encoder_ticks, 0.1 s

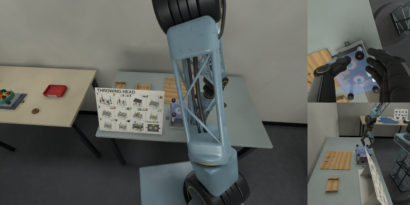R joints -25 32 -52 136 49 33 151, 473 -150 972, 0 0 -100, -79 61 0, 45, tips 0 -35 176, 30 33 178, 0 33 178, -30 33 178. Torso joints 569. Base. Camera 15 194 1714, 61 -8 -79, -12 -99 0
1766,2409,1459,3595,2609,2426,3763,45,0,-35,176,30,33,178,0,33,178,-30,33,178,569,0,0,2048

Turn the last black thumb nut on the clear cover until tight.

1743,2396,1431,3593,2582,2441,3786,45,0,-35,176,30,34,178,0,33,178,-30,33,178,569,0,0,2048
